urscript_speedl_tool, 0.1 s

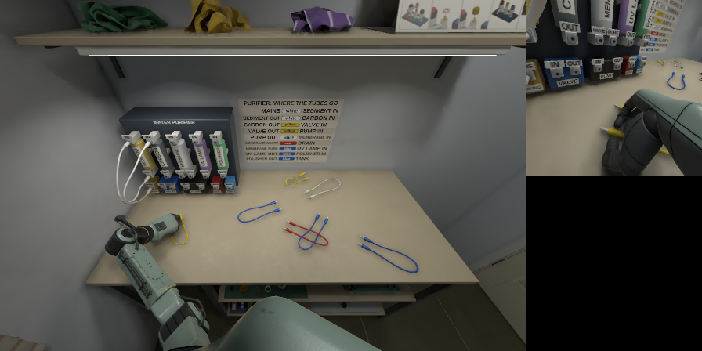R -451 760 465, -30 88 36, 76 0 65, 10, tips 23 35 127, 24 76 129, 8 53 88, -13 49 78. Base. Head -63 43. Camera 758, 0 68 73, 100 0 0

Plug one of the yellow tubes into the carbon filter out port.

speedl(in_tool([0.009, 0.000, -0.017, 0.00, 0.00, 0.00]), a=5)
rq_move(255)
set_thumb([0.002, 0.018, -0.007])
set_index([0.005, -0.018, -0.005])
set_middle([0.000, 0.000, 0.000])
set_ring([0.000, 0.000, 0.000])
set_base([0.000, 0.000, 0.00])
set_head([0.00, 0.00])
